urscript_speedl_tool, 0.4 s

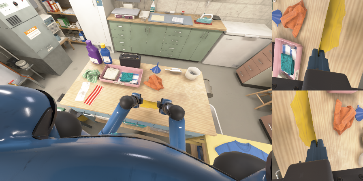R 172 619 275, -12 80 58, 19 -56 81, 2. L 33 622 311, 37 79 49, -18 57 -80, 2. Base. Camera 851, 0 85 53, 100 0 0

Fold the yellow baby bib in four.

speedl(in_tool([0.000, -0.002, -0.001, -0.01, 0.00, 0.00]), a=5) # right
rq_move(254) # right
speedl(in_tool([-0.001, 0.003, -0.002, 0.00, 0.00, 0.00]), a=5) # left
rq_move(255) # left
set_base([0.000, 0.000, 0.000])
